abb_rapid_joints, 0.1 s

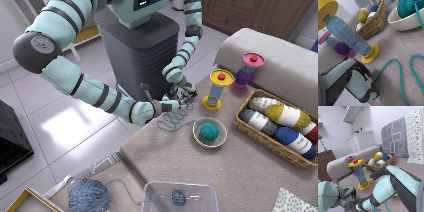R joints 79 75 -102 99 12 39 97, 472 -168 184, -43 76 -50, 87 49 0, 70, tips 13 -2 104, 17 80 107, 4 81 105. L joints 45 1 -62 76 36 -132 166, 428 -8 10, 0 0 -100, -65 -76 0, 8, tips 14 -25 91, 15 -54 91, 5 -37 63. Torso joints 83. Camera 734 -471 677, -46 37 -81, 67 74 -4
T_ROB_R: MoveAbsJ [78.7,74.9,-102.5,98.9,11.9,38.8,97.2], vmax, fine, tool0;
T_ROB_R: g_MoveTo 70.0;
T_ROB_R: Set_thumb [13.2,-2.2,104.5];
T_ROB_R: Set_index [17.2,79.7,106.9];
T_ROB_R: Set_middle [3.7,80.9,105.2];
T_ROB_L: MoveAbsJ [45.4,1.1,-61.6,75.6,35.6,-131.8,166.0], vmax, fine, tool0;
T_ROB_L: g_MoveTo 7.7;
T_ROB_L: Set_thumb [14.4,-24.9,90.7];
T_ROB_L: Set_index [14.7,-53.9,91.3];
T_ROB_L: Set_middle [5.2,-36.5,62.6];
Set_torso [83.0];

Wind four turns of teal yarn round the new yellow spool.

T_ROB_R: MoveAbsJ [78.5,74.7,-102.4,98.6,11.9,38.9,97.1], vmax, fine, tool0;
T_ROB_R: g_MoveTo 69.6;
T_ROB_R: Set_thumb [13.1,-2.1,104.4];
T_ROB_R: Set_index [18.2,82.8,105.2];
T_ROB_R: Set_middle [3.7,80.4,105.3];
T_ROB_L: MoveAbsJ [45.1,0.7,-61.7,73.3,33.0,-128.1,164.2], vmax, fine, tool0;
T_ROB_L: g_MoveTo 7.8;
T_ROB_L: Set_thumb [14.5,-25.0,90.7];
T_ROB_L: Set_index [14.4,-53.9,91.3];
T_ROB_L: Set_middle [5.0,-36.6,62.3];
